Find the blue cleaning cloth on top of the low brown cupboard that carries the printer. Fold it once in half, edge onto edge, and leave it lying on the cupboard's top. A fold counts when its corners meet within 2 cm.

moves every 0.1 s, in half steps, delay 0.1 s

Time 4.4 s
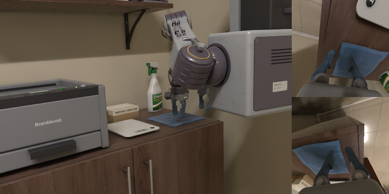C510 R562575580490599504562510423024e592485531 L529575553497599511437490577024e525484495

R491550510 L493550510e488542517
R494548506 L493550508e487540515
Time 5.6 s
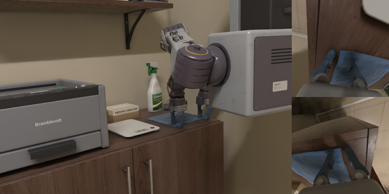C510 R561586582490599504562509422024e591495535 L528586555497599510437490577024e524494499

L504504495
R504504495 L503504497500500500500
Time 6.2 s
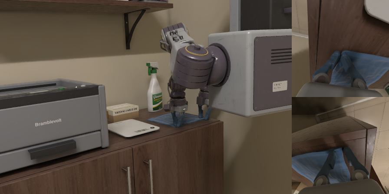C510 R561587581490599505562510423013e591494534 L528587555497599511438490578001e524494499

hold
hold
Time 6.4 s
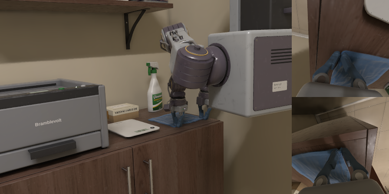C510 R561587581490599505562510423006e591494534 L528587555498599511438490578001e524494499

hold
hold
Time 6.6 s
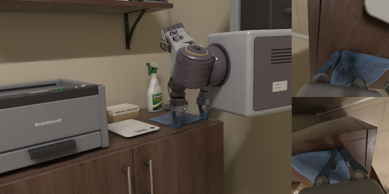C510 R561587581490599505562510423002e591494534 L528587555498599511438490578001e524494499

R503486497 L501486496
R504468493498500499500 L504468495
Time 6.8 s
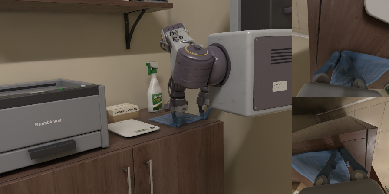C510 R561587581490599505562510423001e591494534 L528587555498599511438490578001e524494499

R508442488 L505442489
R510426482497500497500 L509426484499500497500
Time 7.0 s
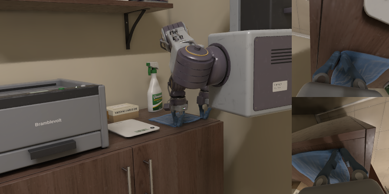C510 R562585581490599505562510423001e591493534 L528585554498599511438490578001e524492499

R514416475495502496500 L513416477497500497500
R518418468495502496500 L518418470495502496500
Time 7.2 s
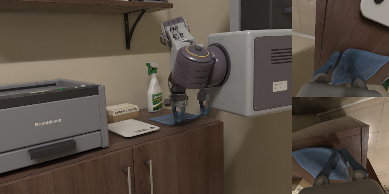C510 R562580580490599505562510423001e591488532 L529580553498599511438490578001e524488497

R521428467493502496500 L520428469493502496500
R520444470 L518444470
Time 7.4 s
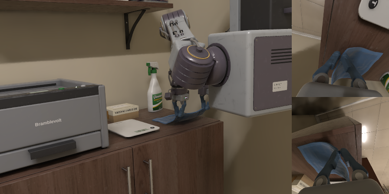C510 R563573577491600504562508422001e592483529 L530573551499599510438491578001e523482494

R513466479495502496500 L513464479
R506482487
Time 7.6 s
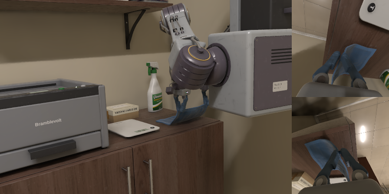C510 R565568575492600502562507422001e593478527 L532568549500600508438493578001e523478492

hold
L500498500498500499500
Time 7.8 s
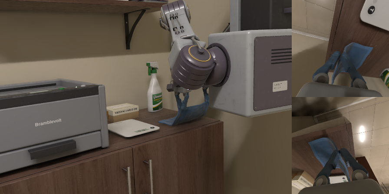C510 R566566573493600501562506421001e594477525 L533566547500600508438494579001e524477491

R500500500
hold
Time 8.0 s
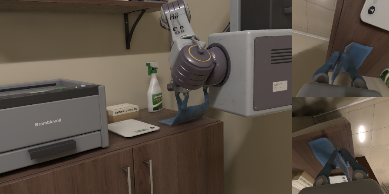C510 R566565573493600501561505421001e594476525 L533565547500600508438494579001e524476490

hold
hold
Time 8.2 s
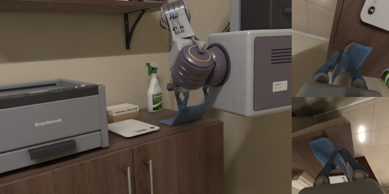C510 R566566573493600501561505421001e594476525 L533565547500600507438495579001e524477491

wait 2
R491502514502500501500 L490504513502502501500
R480506530503500503500 L478506531505502504500
R466512548506502506500 L463512551507502504500
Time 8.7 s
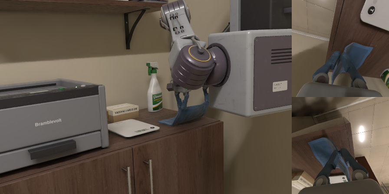C510 R566566574493600501561505421001e594477526 L532566547500600507438495579001e523477491

R456518560510504507500 L455516565510502507500
R452524567512504508500 L450524573512504508500
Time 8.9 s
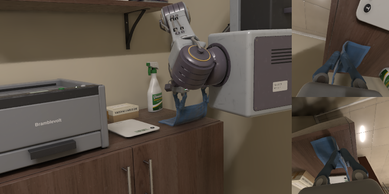C510 R564566577492600502561507421001e594479528 L530566551499600509439493579001e524479492

R450532568512504508500 L448532572513504510500
R451538569513502510500 L449540570513504510500
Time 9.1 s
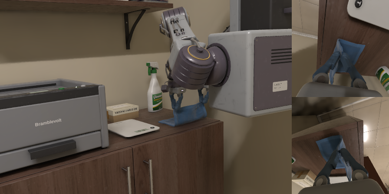C510 R560568582490599505560510421001e593483530 L526568556497599511440489579001e524483495

R452544567513502510500 L451544569513502510500
R456548562513502510500 L455548564512502508500
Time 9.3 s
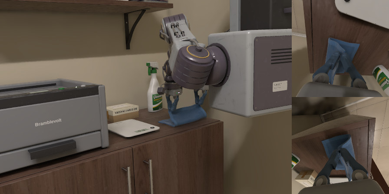C510 R556571587488599508559514421001e592489534 L522571562495599515441485579001e524488497

R461550553512502510500 L460548555512500508500
R468544542510502507500 L468544542510500507500
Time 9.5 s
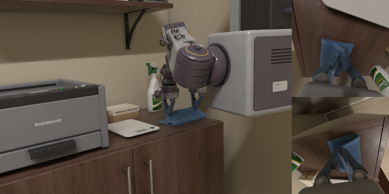C510 R552574593485598512559518421001e592496536 L518574567493598518442481579001e524494499

R477536533508500507500 L477536533509500505500
R485522521 L488524519
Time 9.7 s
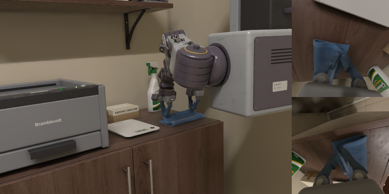C510 R549578596483598514558521421001e592503538 L515578571491598520442478579001e524500501

R493512510 L495512511
hold
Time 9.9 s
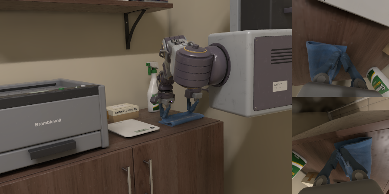C510 R548580598482597516558524422001e592507539 L514580573490597522442476578001e523504502

L499500502501500503500
hold
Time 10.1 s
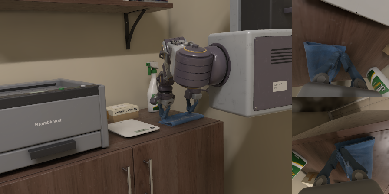C510 R548581599481597516558524422001e592508539 L514581574490597522443476578001e523504502

L500500500
hold
